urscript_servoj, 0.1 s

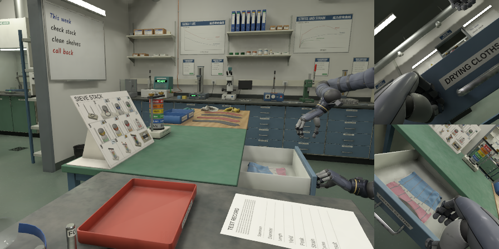R joints 72 46 -94 133 32 -79 81, 426 -102 878, 0 0 -100, 98 21 0, 41, tips 15 19 124, 21 74 125, 4 74 125, -12 75 121, -27 77 109. L joints 30 31 -109 89 -72 -90 127, 431 111 707, 85 -7 -52, -52 4 -85, 0, tips 14 -40 124, 21 -49 124, 5 -47 123, -12 -50 121, -28 -53 109. Torso joints 676. Base. Camera 683 1253 1150, 26 -95 -18, -96 -26 1
servoj([1.2528, 0.7947, -1.6425, 2.3231, 0.5632, -1.3804, 1.4203]) # right
rq_move(147) # right
set_thumb([0.015, 0.019, 0.124]) # right
set_index([0.021, 0.074, 0.125]) # right
set_middle([0.004, 0.074, 0.125]) # right
set_ring([-0.012, 0.075, 0.121]) # right
set_little([-0.027, 0.077, 0.109]) # right
servoj([0.5285, 0.5495, -1.8984, 1.5515, -1.2507, -1.5793, 2.2216]) # left
rq_move(255) # left
set_thumb([0.014, -0.040, 0.124]) # left
set_index([0.021, -0.049, 0.124]) # left
set_middle([0.005, -0.047, 0.123]) # left
set_ring([-0.012, -0.050, 0.121]) # left
set_little([-0.028, -0.053, 0.109]) # left
set_torso([0.676])
set_base([0.000, 0.000, 0.0000])

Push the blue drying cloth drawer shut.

servoj([1.2527, 0.7934, -1.6423, 2.3147, 0.5667, -1.3744, 1.4161]) # right
rq_move(146) # right
set_middle([0.004, 0.075, 0.125]) # right
servoj([0.5702, 0.5338, -1.8911, 1.5047, -1.2095, -1.5356, 2.2503]) # left
set_thumb([0.014, -0.045, 0.122]) # left
set_index([0.021, -0.050, 0.125]) # left
set_middle([0.004, -0.048, 0.125]) # left
set_ring([-0.012, -0.052, 0.122]) # left
set_base([0.000, 0.000, 0.0002])
